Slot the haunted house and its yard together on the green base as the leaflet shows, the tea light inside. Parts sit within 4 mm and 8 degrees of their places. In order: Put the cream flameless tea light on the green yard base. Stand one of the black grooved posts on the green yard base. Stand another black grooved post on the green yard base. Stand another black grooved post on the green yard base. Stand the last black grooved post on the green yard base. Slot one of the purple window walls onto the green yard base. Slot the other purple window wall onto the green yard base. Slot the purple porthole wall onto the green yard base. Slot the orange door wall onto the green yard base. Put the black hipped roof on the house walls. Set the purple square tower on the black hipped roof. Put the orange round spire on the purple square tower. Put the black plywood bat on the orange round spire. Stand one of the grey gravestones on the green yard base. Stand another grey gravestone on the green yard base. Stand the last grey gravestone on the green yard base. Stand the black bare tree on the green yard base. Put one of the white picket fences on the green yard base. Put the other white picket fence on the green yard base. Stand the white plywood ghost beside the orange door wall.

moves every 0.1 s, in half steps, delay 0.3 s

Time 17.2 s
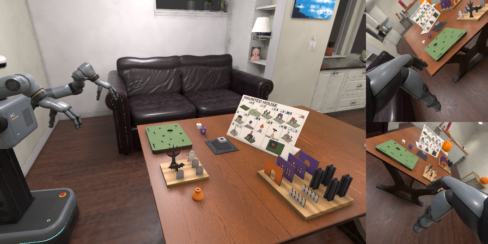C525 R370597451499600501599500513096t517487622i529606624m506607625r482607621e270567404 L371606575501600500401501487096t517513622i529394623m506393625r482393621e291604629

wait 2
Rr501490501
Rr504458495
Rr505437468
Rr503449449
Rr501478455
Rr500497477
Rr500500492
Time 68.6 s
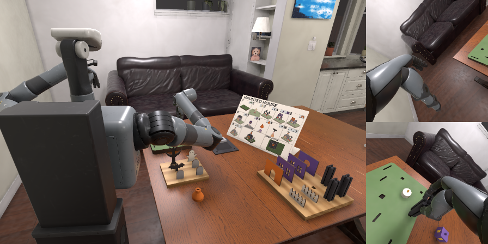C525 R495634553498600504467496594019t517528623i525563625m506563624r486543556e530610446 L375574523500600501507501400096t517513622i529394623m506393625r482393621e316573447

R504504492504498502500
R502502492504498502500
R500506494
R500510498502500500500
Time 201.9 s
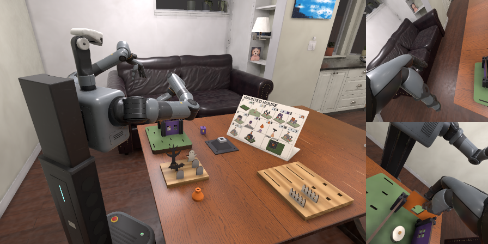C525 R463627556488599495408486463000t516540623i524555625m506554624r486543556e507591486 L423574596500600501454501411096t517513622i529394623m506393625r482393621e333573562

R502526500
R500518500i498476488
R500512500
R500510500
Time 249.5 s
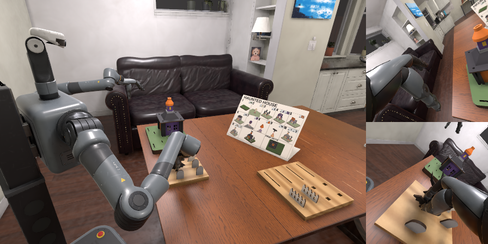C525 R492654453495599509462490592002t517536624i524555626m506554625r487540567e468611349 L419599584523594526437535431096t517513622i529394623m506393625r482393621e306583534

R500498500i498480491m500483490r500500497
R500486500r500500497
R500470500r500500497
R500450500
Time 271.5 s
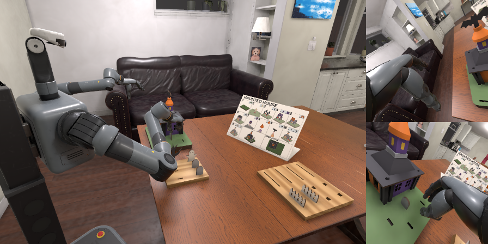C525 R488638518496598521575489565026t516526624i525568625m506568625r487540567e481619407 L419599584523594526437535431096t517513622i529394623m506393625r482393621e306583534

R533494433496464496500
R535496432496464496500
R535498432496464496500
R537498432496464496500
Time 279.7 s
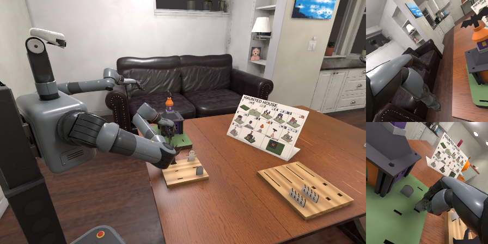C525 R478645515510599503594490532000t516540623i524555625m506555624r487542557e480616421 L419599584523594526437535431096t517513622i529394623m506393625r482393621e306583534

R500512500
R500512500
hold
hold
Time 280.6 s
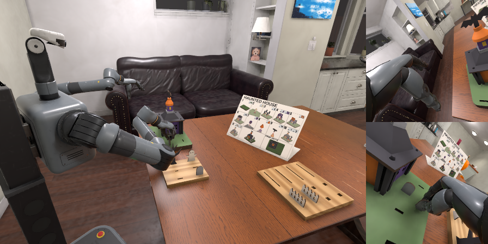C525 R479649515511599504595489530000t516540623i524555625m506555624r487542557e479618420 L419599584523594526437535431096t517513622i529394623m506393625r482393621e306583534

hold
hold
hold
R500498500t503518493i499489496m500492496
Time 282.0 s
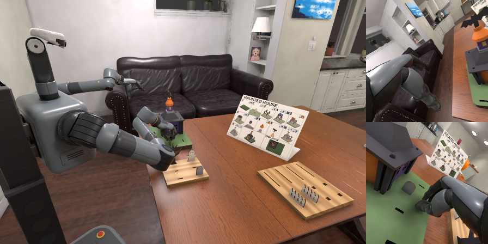C525 R479650515511599504595489530009t516534623i525560625m506560624r487542558e479618420 L419599584523594526437535431096t517513622i529394623m506393625r482393621e306583534

R515452477504472502500r500500503
R524460465504466502500
R528466457504464504500t501500501r500500501
R532470449504464504500
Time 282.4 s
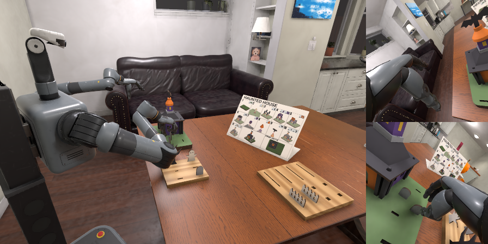C525 R479640514510599505593489536026t516526623i525569624m506568624r487540565e482614419 L419599584523594526437535431096t517513622i529394623m506393625r482393621e306583534

R534476445504466504500e521470397
R539480442504466504500
R539482440504464504500
R539486438504464504500
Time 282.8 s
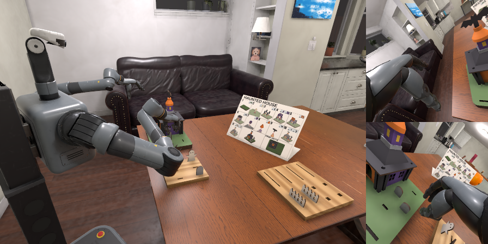C525 R485632506505599511580489558026t517525624i525568625m506568624r487540567e488610401 L419599584523594526437535431096t517513622i529394623m506393625r482393621e306583534

R541488438504466504500
R541492436502466504500
R543496434502466506500
R543498434502466506500
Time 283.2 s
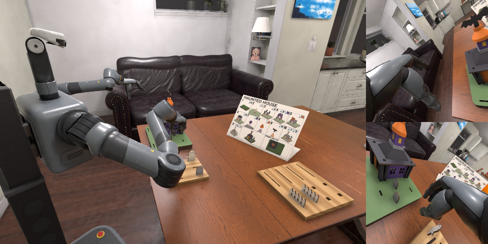C525 R493629493499599514562489577026t517525624i525568625m506568624r487540567e489602378 L419599584523594526437535431096t517513622i529394623m506393625r482393621e306583534

R543500436502466506500
R543504436500466506500
R543506436500466506500
R543508438500464506500
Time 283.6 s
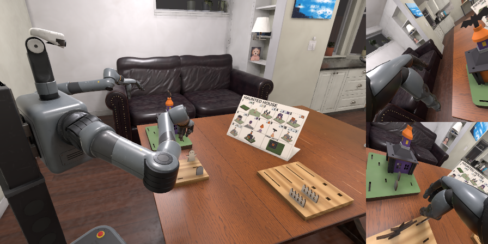C525 R501627479491598515541490591026t517526624i525568625m506568624r487540567e485587359 L419599584524594526437535431096t517513622i529394623m506393625r482393621e306583534

R541512440500464506500
R539518442500464506500
R534522445498464506500
R530526449496464506500
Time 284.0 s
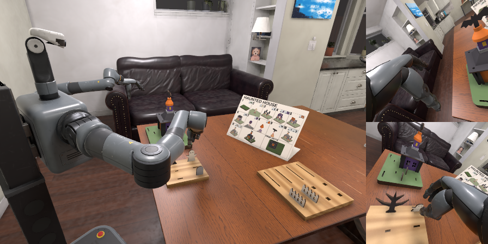C525 R510628465484598513517490598026t517526624i525568625m506568624r487540567e481578353 L419599584524594526437535431096t517513622i529394623m506393625r482393621e306583534

R526532457496464506500
R521540469496464506500
R513544481498466506500
R506540490498480504500
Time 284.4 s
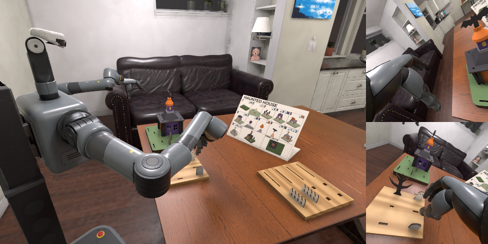C525 R518632453478597509491489599026t517526624i525568625m506568624r487540567e481587354 L419599584523594526437535431096t517513622i529394623m506393625r482393621e306583534

R500532496
R498518500
R498508500
hold
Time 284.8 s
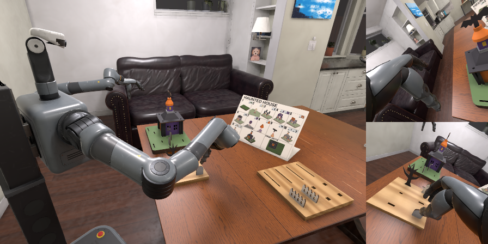C525 R521641448473596503470489595026t517526624i525568625m506568624r487540567e484594361 L419599584523594526437535431096t517513622i529394623m506393625r482393621e306583534

hold
R500508496t500504500i500495500m500496501
R500516494498498500500
R498524496t500504499i500497499m500499500
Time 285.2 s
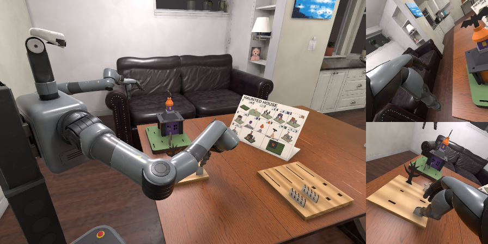C525 R521643448473596502470490595026t517526624i525568625m506568624r487540567e484596361 L419599584523594526437535431096t517513622i529394623m506393625r482393621e306583534

R500532498500500500500t501512497i499494498m500495498r500500498
R500536498t500501500i500499500m500499500r500500501
R500534500i500501501r500500501
R500520500r500500501
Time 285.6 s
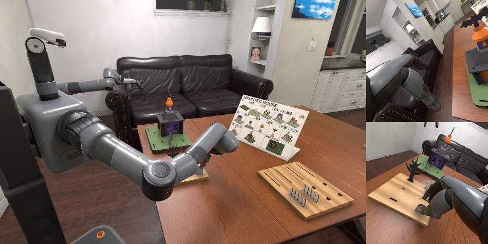C525 R520647447473596501469490595018t517530623i525564624m506565625r487540567e484597361 L419599584523594526437535431096t517513622i529394623m506393625r482393621e306583534

Ri500501500
R500500500
hold
Rt500503500i500497500m500497500
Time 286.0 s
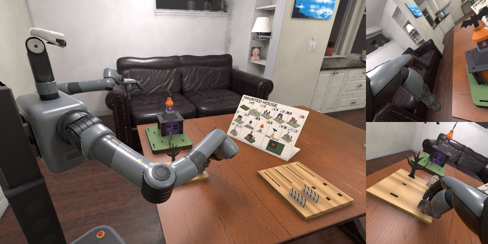C525 R521653447473596501470490595016t517531624i525563625m506564625r487540567e483600362 L419599584523594526437535431096t517513622i529394623m506393625r482393621e306583534

Rt500506500i500495500m500494500
hold
Rt500505500i500495500m500494500
Rt500505500i500495500m500494500
Rt500505500i500495500m500494500
Rt500501499m500498499
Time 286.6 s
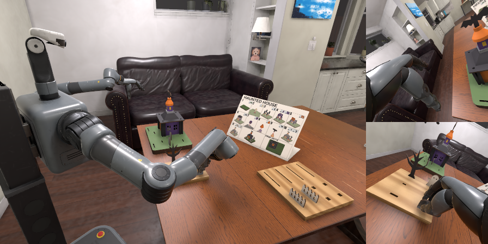C525 R520653447473596501470490595007t517535624i525559625m506559625r487540567e483600362 L419599584523594526437535431096t517513622i529394623m506393625r482393621e306583534

R500500500t501515494i499493497m500493496r500500498
Rt503528487i499487494m500487492r500500497
Rt505537480i499483491m500483489r500500497
Rt506535481m500483490r500500497
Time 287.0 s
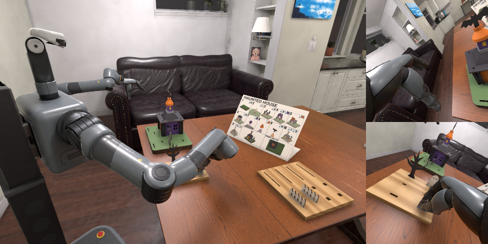C525 R520653447473596501470490595002t517537625i524556625m506555626r487540567e483600362 L419599584523594526437535431096t517513622i529394623m506393625r482393621e306583534

Rr500500497
Rr500500497
Rt506534482i499482492r500500497
hold
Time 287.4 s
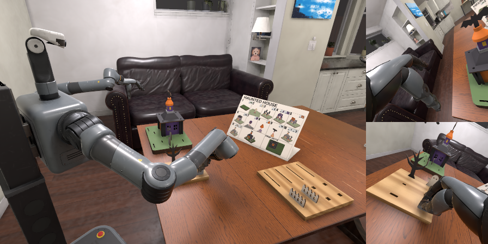C525 R520653447473596501470490595000t516539623i524555624m506554624r487540563e483600362 L419599584523594526437535431096t517513622i529394623m506393625r482393621e306583534

R500498500r500501497
R500486500
R500472500e504478494
R498454500500506500500r500501499e503470486
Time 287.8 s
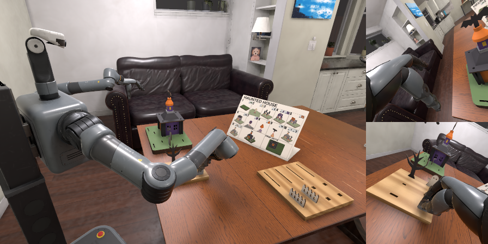C525 R520653447473596501470490595000t516540623i524555624m506554625r487540560e483600362 L419599584523594526437535431096t517513622i529394623m506393625r482393621e306583534

R496440502500514500500
R489430512500522500500
R481422523500530502500
R470426537500536502500
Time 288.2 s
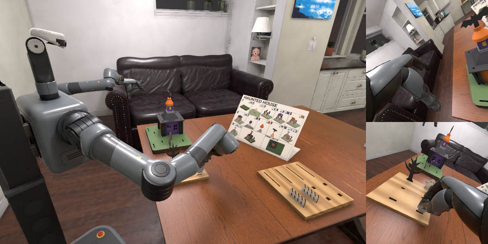C525 R521645447473596502473490596000t516540623i524555624m506554624r487542557e483596361 L419599584523594526437535431096t517513622i529394623m506393625r482393621e306583534

R462434548502536500500
R455444558502536500500e495440486
R451452568500536500500
R447460574500536500500
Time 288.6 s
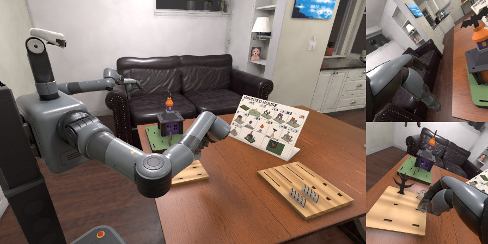C525 R516630454474596508495491599000t516540623i524555624m506554624r487542557e482587354 L419599584523594526437535431096t517513622i529394623m506393625r482393621e306583534

R444468578502536500500
R444476582502536500500
R442482584502536500500
R440488585502536500500
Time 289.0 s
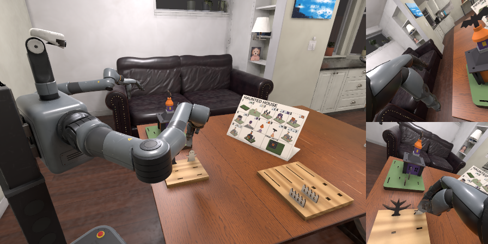C525 R506620468477596513522492597000t516540623i524555624m506554624r487542557e482574354 L419599584523594526437535431096t517513622i529394623m506393625r482393621e306583534

R440494583502536500500
R440502583502536498500
R438508585502536498500
R440514583502536498500
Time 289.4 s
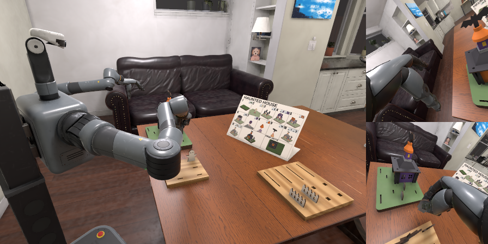C525 R493617486481596519546492588000t516540623i524555624m506554624r487542557e487580363 L419599584523594526437535431096t517513622i529394623m506393625r482393621e306583534

R442522580502538500500
R445530574500536500500
R445538570500536498500
R451546564500536498500
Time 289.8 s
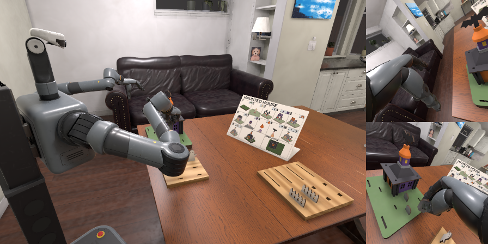C525 R481619504488596523568491573000t516540623i524555624m506554624r487542557e493596386 L419599584523594526437535431096t517513622i529394623m506393625r482393621e306583534

R458556554502536500500
R468562541502534500500e465528568
R477564529500530498500e468524553
R487558515500524498500e475524531
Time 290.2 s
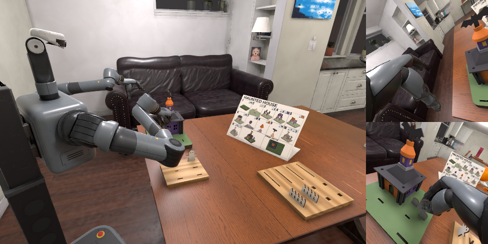C525 R470628519495597526585491552000t516540623i524555624m506554624r487542557e489606410 L419599584523594526437535431096t517513622i529394623m506393625r482393621e306583534

R494552506500516500500e481522515
R500538500500508500500
R500528500
R500514498
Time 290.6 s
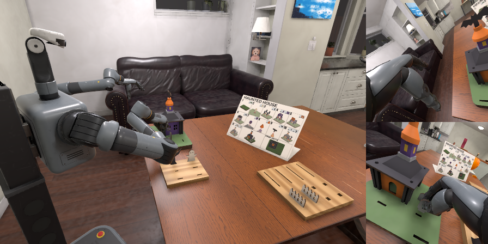C525 R466641524501596526594490533000t517540623i524555624m506554624r487542557e482612422 L419599584523594526437535431096t517513622i529394623m506393625r482393621e306583534

hold
hold
hold
R502502500500498500500
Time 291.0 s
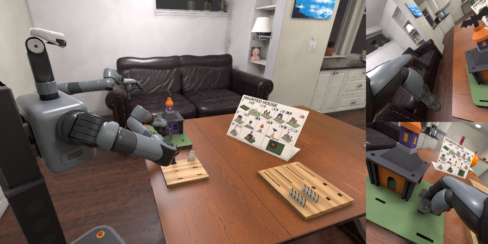C525 R466646524502596526595490531000t517540623i524555624m506554624r487542557e480614422 L419599584523594526437535431096t517513622i529394623m506393625r482393621e306583534

R502504500500496498500t507534482i498481491r500501499
R502506498500494498500
R502508498500494498500
R500510500
R500510500
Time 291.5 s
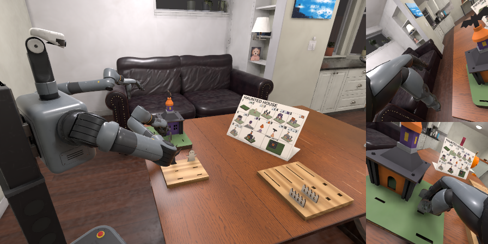C525 R467646524502596526594489533000t517540623i524555624m506554624r486543557e481614422 L419599584523594526437535431096t517513622i529394623m506393625r482393621e306583534

R500512500
R500512500
hold
R500502500
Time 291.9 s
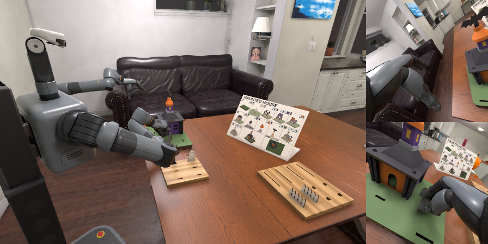C525 R467648524502596526593488535000t517540623i524555624m506554624r486543556e481614421 L419599584523594526437535431096t517513622i529394623m506393625r482393621e306583534

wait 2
R500504500
R500508500
R500510500
R500508500
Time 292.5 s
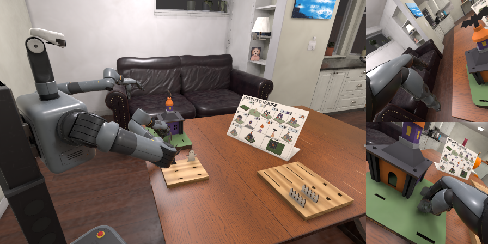C525 R467649524502596526593488535000t517540623i524555624m506554624r486543556e481615420 L419599584523594526437535431096t517513622i529394623m506393625r482393621e306583534

hold
hold
Rt505526488i499485493m500487493
R500498500t501509497i500495498m500495498
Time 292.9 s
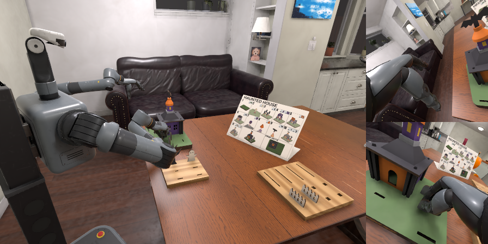C525 R467651524502596526593488535000t517540623i524555624m506554624r486543556e480615420 L419599584523594526437535431096t517513622i529394623m506393625r482393621e306583534

Rt500499500i500501500m500501500
Rt500499500i500501500m500501500
Rt500499500i500502500m500502500
R500496500t500499500i500502500m500502500
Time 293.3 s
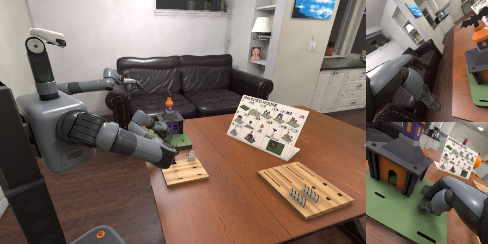C525 R467651524502596526593488535000t517539623i524556625m506554625r486543556e480615420 L419599584523594526437535431096t517513622i529394623m506393625r482393621e306583534

R500488500t500495500i501505500m500506500r500499502
R500476500t500488500i501510500m500511500r500499505
R500460500498496500500t500490500r500499505e510482504
R500446498498492500500r500499505e516474503
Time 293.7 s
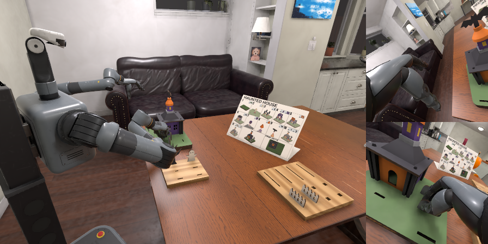C525 R467651524502596526593488535004t517537623i525558625m506557625r486543556e480615420 L419599584523594526437535431096t517513622i529394623m506393625r482393621e306583534

R502438494498482500500r500499505e522470491
R507438488496472498500r500499504
R511442482494466498500r500499503
R513444475494466498500
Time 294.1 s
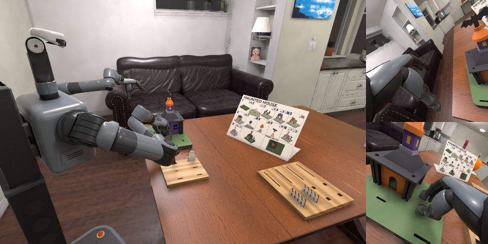C525 R467643524501597526592489537025t517526623i525568625m506567625r487542562e482612421 L419599584523594526437535431096t517513622i529394623m506393625r482393621e306583534

R513448469496464498500
R514452463496464498500
R516456459496466496500
R518460455496466496500e519458437
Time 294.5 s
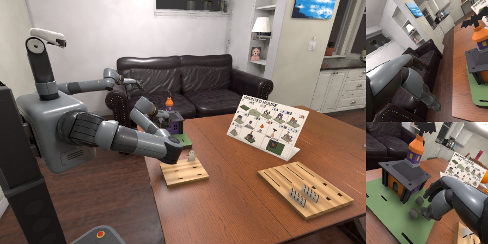C525 R468630520497597522581489558026t517526623i525568625m506568625r487540566e488605414 L419599584523594526437535431096t517513622i529394623m506393625r482393621e306583534

R518466451496466496500e515456429
R518468449496466496500
R520472447496466498500
R523476443496466498500
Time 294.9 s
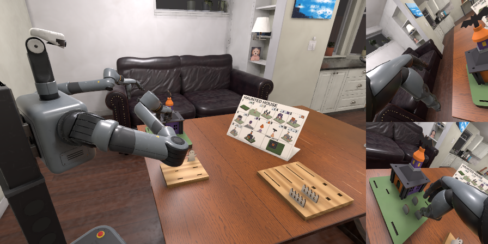C525 R472621512494598519563489577026t517526623i525568625m506568625r487540566e493598401 L419599584523594526437535431096t517513622i529394623m506393625r482393621e306583534

R523482443496466496500
R523484443496466496500
R523488441496466496500
R523492441498466496500
